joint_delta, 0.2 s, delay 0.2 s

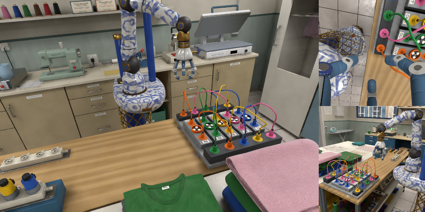R joints -49 1 -4 116 0 63 65, 306 244 258, 1 0 -100, 94 -34 0, 55, tips 0 -36 147, 30 18 147, -31 18 147. Torso joints 585. Base. Camera 1201 -126 612, -85 21 -48, 28 96 -7

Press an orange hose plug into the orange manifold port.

R521451483490496564464535t500483500i515509500m485508500 B500500500
